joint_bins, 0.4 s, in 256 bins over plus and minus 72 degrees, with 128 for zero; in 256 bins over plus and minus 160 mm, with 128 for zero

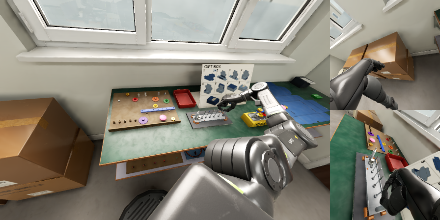R joints 131 120 -110 58 114 -89 -82, 162 -705 68, 4 13 -99, 91 40 9, 0, tips 18 38 106, 19 52 108, 7 45 62, -10 43 56, -22 41 51. L joints 111 66 -84 128 72 -84 63, 450 241 249, 0 0 -100, -100 0 0, 96, tips 15 12 123, 21 -106 124, 4 -106 125, -13 -107 122, -28 -104 102. Torso joints 196. Base. Head -46 41. Camera 120 -61 559, 42 -54 -73, -71 -70 10

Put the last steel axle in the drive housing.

128 128 128 128 128 128 128 8 128 122 128 127 135 128 128 128 129 128 128 129 128 128 128 128 128 128 128 128 128 128 255 128 128 128 128 128 128 128 128 128 128 128 128 128 128 128 128 128 128 128 128 128
